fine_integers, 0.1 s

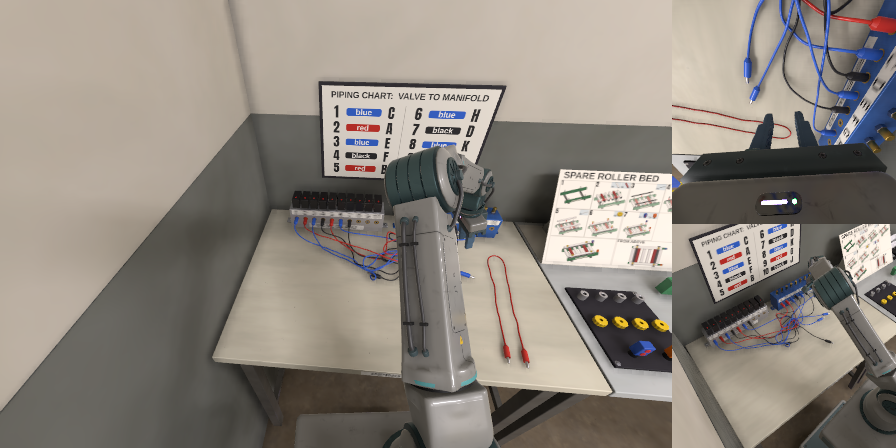R 605 -262 101, 2 -22 -98, 100 9 0, 30. Base. Camera 7 148 707, 75 -2 -66, -2 -100 0
60460,-26227,10097,20015,21910,-2198,3012,0,0,0

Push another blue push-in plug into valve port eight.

58138,-26381,9888,23158,18981,-2455,3012,-5,0,-2
